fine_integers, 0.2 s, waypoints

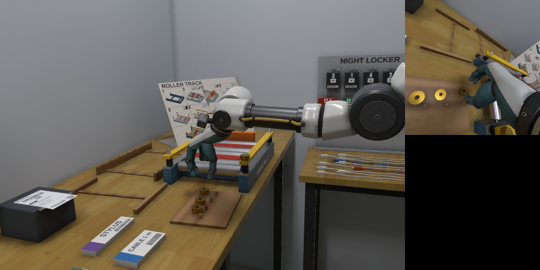R 647 -314 66, 1 0 -100, 93 -36 1, 37, tips 15 21 124, 23 73 125, 7 73 125, -10 40 66, -22 39 59. Base. Camera 310 523 380, 36 -91 -22, -93 -36 -4
64744,-31389,6581,25837,17785,45,3678,1501,2087,12395,2337,7251,12506,670,7278,12535,-972,4032,6582,-2155,3937,5923,0,0,0

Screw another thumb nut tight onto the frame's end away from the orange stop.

64588,-31448,5627,25875,17806,0,3674,1518,2095,12398,2333,7245,12507,674,7280,12537,-976,4027,6587,-2093,3901,5945,-13,-2,-6
